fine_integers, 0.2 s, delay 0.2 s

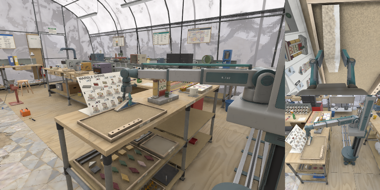R 830 308 917, 0 0 -100, -100 -2 0, 54. Base. Camera -16 1086 1294, 64 -72 -27, -75 -66 0
82960,30802,91687,22413,-21983,59,5381,0,0,0

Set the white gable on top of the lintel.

82949,30799,91662,22414,-21983,60,2975,0,-2,1
